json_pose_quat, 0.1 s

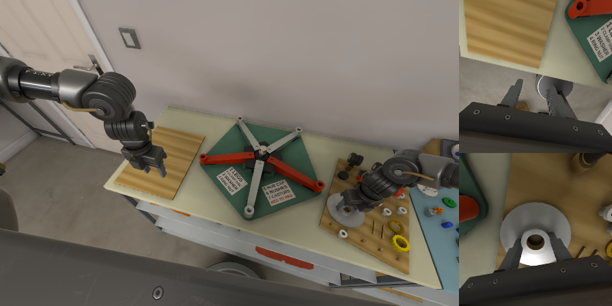R 455 -403 27, 0 0 -100, 13 -99 0, 53. L 400 310 203, 0 1 -100, -12 -99 0, 51. Base. Head 9 52. Camera 125 12 711, 61 10 -79, 16 -99 0
{"right": {"position": [0.455, -0.403, 0.027], "rotation": [0.001, 0.998, 0.065, -0.001], "gripper": 0.053}, "left": {"position": [0.400, 0.310, 0.203], "rotation": [0.002, -0.998, 0.058, 0.002], "gripper": 0.051}, "base": [0.000, 0.000, 0.000], "head": [0.161, 0.907]}

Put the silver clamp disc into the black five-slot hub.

{"right": {"position": [0.455, -0.402, 0.041], "gripper": 0.041}}
